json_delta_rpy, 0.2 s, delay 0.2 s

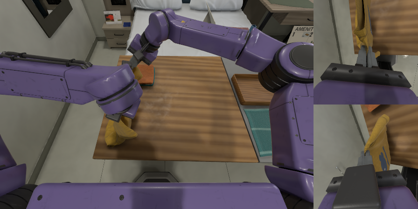R 552 105 292, 8 60 -80, -17 -78 -60, 3. L 339 114 293, 33 21 -92, -25 -92 -29, 7. Base. Head 0 57. Camera 120 0 668, 54 0 -84, 0 -100 0

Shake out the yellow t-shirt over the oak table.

{"right": {"position": {"x": 0.1, "y": -18.5, "z": -17.3}, "rotation": {"roll": -1.5, "pitch": 0.5, "yaw": 0.4}}, "left": {"position": {"x": 0.1, "y": -18.6, "z": -17.1}, "rotation": {"roll": -0.8, "pitch": 0.2, "yaw": 0.3}, "grip": 0.08}}
